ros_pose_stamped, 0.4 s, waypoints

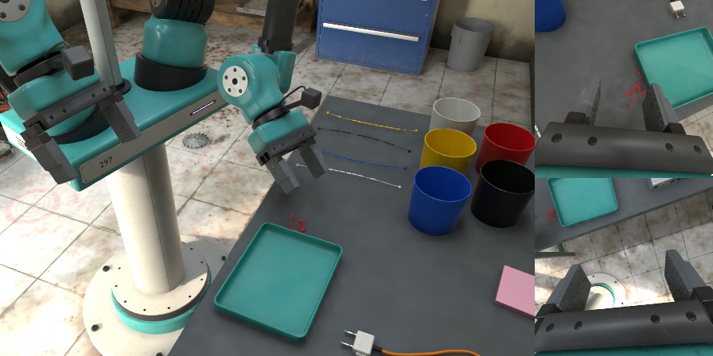R 453 -328 229, 55 5 -83, 14 -99 3, 94. L 582 -54 82, 78 -16 -61, -20 -98 0, 54. Camera 920 -563 583, -49 60 -64, 77 63 0
right_pose: {position: {x: 0.4530, y: -0.3276, z: 0.2293}, orientation: {x: -0.955, y: -0.074, z: -0.288, w: 0.005}}
right_gripper: {position: 0.0940}
left_pose: {position: {x: 0.5825, y: -0.0538, z: 0.0823}, orientation: {x: 0.892, y: -0.091, z: 0.442, w: 0.044}}
left_gripper: {position: 0.0539}

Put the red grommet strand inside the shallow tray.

right_pose: {position: {x: 0.4530, y: -0.3277, z: 0.2293}, orientation: {x: -0.955, y: -0.074, z: -0.288, w: 0.006}}
left_pose: {position: {x: 0.5780, y: -0.0763, z: 0.0627}, orientation: {x: 0.889, y: -0.094, z: 0.445, w: 0.047}}
